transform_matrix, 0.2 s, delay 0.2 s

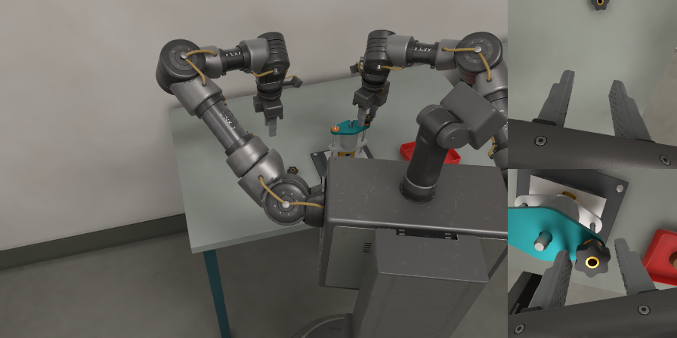R 530 49 194, 0 0 -100, 77 -64 0, 46. L 423 335 232, 0 0 -100, -94 -35 0, 38. Base. Camera -578 223 1172, 66 11 -74, 12 -99 -4
right matrix: 0.643 0.765 -0.004 0.530 0.765 -0.643 0.001 0.049 -0.002 -0.003 -1.000 0.194; gripper: 0.046
left matrix: 0.345 -0.939 0.003 0.423 -0.939 -0.345 -0.002 0.335 0.003 -0.002 -1.000 0.232; gripper: 0.038
base: 0.000 0.000 0.000

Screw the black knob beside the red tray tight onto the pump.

right matrix: 0.997 -0.074 -0.001 0.529 -0.074 -0.997 0.003 0.049 -0.001 -0.003 -1.000 0.194
left matrix: 0.345 -0.939 0.003 0.423 -0.939 -0.345 -0.002 0.335 0.003 -0.002 -1.000 0.233
